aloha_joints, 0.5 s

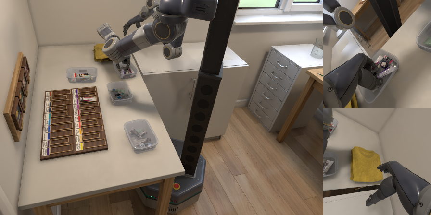R joints 13 10 24 119 18 -98 -30, 402 -340 153, 0 0 -100, 100 0 0, 96, tips 15 -12 123, 21 106 124, 4 106 125, -13 107 122, -28 104 102. L joints -16 57 -63 43 79 -93 -110, 391 -107 40, 8 3 -100, 95 29 8, 13, tips 15 -27 124, 16 -67 126, 6 -43 74, -10 -40 66, -22 -39 60. Torso joints 666. Base. Camera -73 1126 804, 13 -77 -63, -97 -23 9
[-0.286, 0.997, -1.098, 0.746, 1.384, -1.626, -1.923, 0.14, 0.015, -0.027, 0.124, 0.016, -0.067, 0.126, 0.006, -0.043, 0.074, -0.010, -0.040, 0.066, -0.022, -0.039, 0.060, 0.228, 0.182, 0.417, 2.081, 0.308, -1.709, -0.531, 1.00, 0.015, -0.012, 0.123, 0.021, 0.106, 0.124, 0.004, 0.106, 0.125, -0.013, 0.107, 0.122, -0.028, 0.104, 0.102, 0.666, 0.000, 0.000, 0.000]

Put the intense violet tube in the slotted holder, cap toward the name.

[-0.311, 0.979, -1.095, 0.682, 1.374, -1.590, -1.971, 0.14, 0.015, -0.027, 0.124, 0.015, -0.067, 0.126, 0.006, -0.043, 0.074, -0.010, -0.040, 0.066, -0.021, -0.039, 0.060, 0.228, 0.181, 0.417, 2.081, 0.309, -1.708, -0.531, 1.00, 0.015, -0.012, 0.123, 0.021, 0.106, 0.124, 0.004, 0.106, 0.125, -0.013, 0.107, 0.122, -0.028, 0.104, 0.102, 0.666, 0.000, 0.000, 0.000]
